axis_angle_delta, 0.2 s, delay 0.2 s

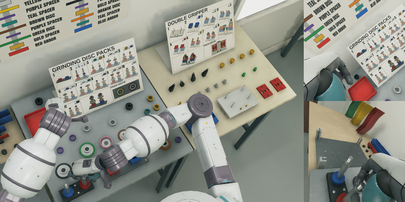R 551 191 103, -5 4 -100, 64 77 -1, 2, tips 25 42 133, 28 76 135, 8 53 90. L 751 192 304, 0 0 -100, -99 17 0, 25, tips 24 -25 135, 25 -87 135, 9 -55 93. Base. Camera 86 334 1676, 36 -33 -87, -50 -86 11

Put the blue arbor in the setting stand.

right position: -0.1 -0.1 3.2; rotation: -0.17 -0.14 -0.98 0.2; gripper: 0.0; thumb: 0.2 1.6 -0.8; index: 0.2 -1.7 -0.9; middle: 0.0 0.0 -0.6
left position: -6.2 5.3 -3.1; rotation: -0.08 0.05 -1.00 17.4; gripper: 2.1; thumb: 0.0 0.0 -0.1; index: 0.0 0.2 0.1; middle: 0.0 0.1 0.0
base: 0.0 0.0 0.0
